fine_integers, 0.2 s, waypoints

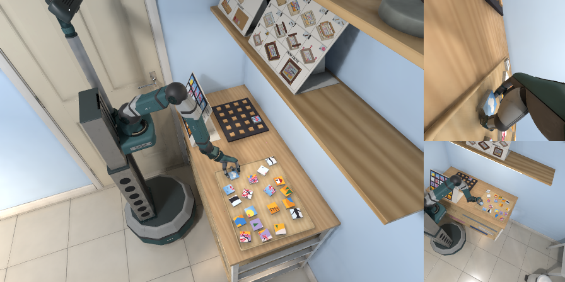R 489 -349 22, 0 -57 -82, 100 -1 0, 30, tips 15 16 124, 16 77 125, 6 44 71. Base. Camera 162 -1058 1227, 19 62 -76, 93 -36 -6
48890,-34867,2151,18835,18697,-5886,2964,1525,1557,12385,1566,7662,12517,635,4381,7070,0,0,0

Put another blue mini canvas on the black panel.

49152,-34876,2289,21732,18212,-4532,1464,1546,2112,12359,1612,7159,12459,634,4379,6842,6,0,0
